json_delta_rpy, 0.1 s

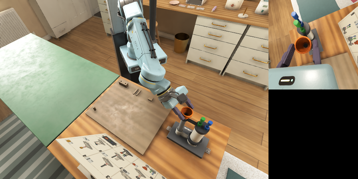R 776 -53 214, 70 35 -62, 44 -90 -1, 53. Camera 978 -270 701, -62 14 -77, 31 95 -8

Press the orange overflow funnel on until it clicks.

{"arm": {"position": {"x": -9.7, "y": -4.8, "z": 9.2}}}
